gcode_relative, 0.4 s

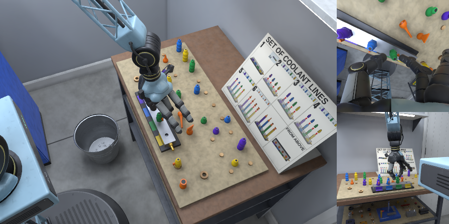R 582 57 106, 4 -13 -99, 26 -96 13, 32, tips 0 -29 175, 30 124 157, 0 27 178, -30 124 157. Base. Camera 298 -450 957, 30 47 -83, 84 -54 0

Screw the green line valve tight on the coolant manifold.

G91 G1 X-1.5 Y-1.1 Z0.4 A-0.3 B-0.5 C34.7 S32.1
